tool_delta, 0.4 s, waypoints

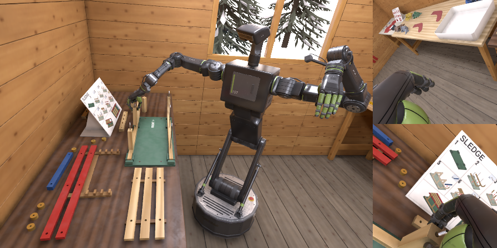R -290 651 1344, -2 100 2, -99 -2 -10, 19, tips 15 29 124, 23 64 125, 7 64 125, -10 43 56, -22 42 51. L 548 342 813, 0 100 -1, 42 1 91, 96, tips 15 12 123, 21 -106 124, 4 -106 125, -13 -107 122, -28 -104 102. Base. Camera 831, 4 48 87, 100 -7 0

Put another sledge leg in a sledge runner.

R501499524500500500485t501512497i499495498m499494498r500499500l500500500 L500500500 B500500500
